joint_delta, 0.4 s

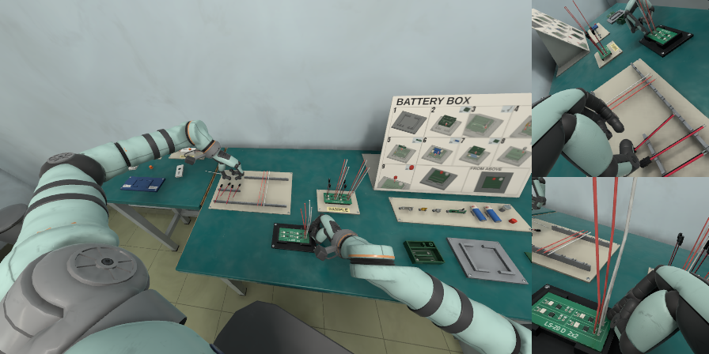R joints 50 31 -63 119 36 -69 105, 404 75 25, -10 54 -84, 96 28 7, 0, tips 18 37 68, 14 41 105, 5 37 63. L joints 40 83 -41 88 -77 77 98, 456 379 57, -19 -8 -98, -42 91 1, 5, tips 14 -27 91, 15 -52 92, 5 -37 62. Torso joints 194. Base. Head 29 39. Camera 164 42 532, 55 37 -75, 47 -88 -9

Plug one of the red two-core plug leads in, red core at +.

R500499499496498502499500t500501500i499509501m500500500 L498494495487496500493499t500500500i500500500m500500500 B500500500
